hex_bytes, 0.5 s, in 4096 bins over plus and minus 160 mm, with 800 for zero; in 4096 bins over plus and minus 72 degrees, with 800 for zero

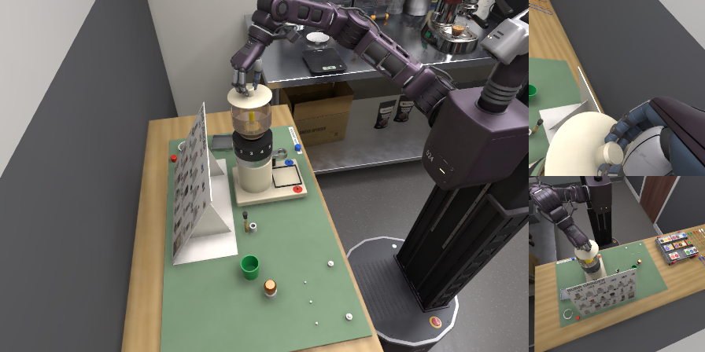R -49 453 740, 0 100 -1, -76 0 -65, 19, tips 12 23 104, 20 54 105, 5 55 105, -9 35 47, -18 35 43. Base. Camera 1665, -2 73 69, 100 2 0

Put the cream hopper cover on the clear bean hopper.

80582580B8037FE800F448008008008008008008008008008008008008008008007D97B17EE
